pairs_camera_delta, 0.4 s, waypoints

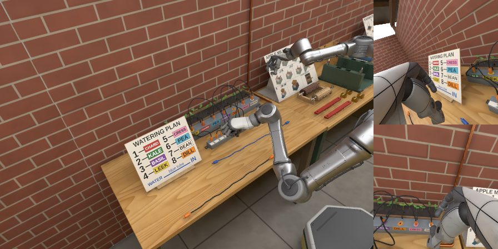R 502 -314 1437, -33 80 50, -28 -59 76, 11, tips 16 31 122, 18 71 124, 7 47 80, -11 44 71. L 209 53 1191, -28 65 71, 96 15 24, 11, tips 16 -31 122, 18 -70 124, 7 -47 80, -11 -44 71. Base. Camera 1003, -12 -79 -60

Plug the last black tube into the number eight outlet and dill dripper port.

R: position x=+14 y=+89 z=-106 rotation rx=+8.6 ry=+8.6 rz=-21.5 grip=-1 thumb thumb_x=+1 thumb_y=+0 thumb_z=+0 index index_x=+0 index_y=+0 index_z=+0 middle middle_x=+0 middle_y=+0 middle_z=+0 ring ring_x=+0 ring_y=+0 ring_z=+0 | L: position x=-79 y=+56 z=-118 rotation rx=-17.2 ry=+12.8 rz=+11.4 grip=+1 thumb thumb_x=+0 thumb_y=+0 thumb_z=+0 index index_x=+0 index_y=+0 index_z=+0 middle middle_x=-1 middle_y=+0 middle_z=+0 ring ring_x=+1 ring_y=+0 ring_z=-1 | base forward=+0 left=+0 turn_left=+0.0
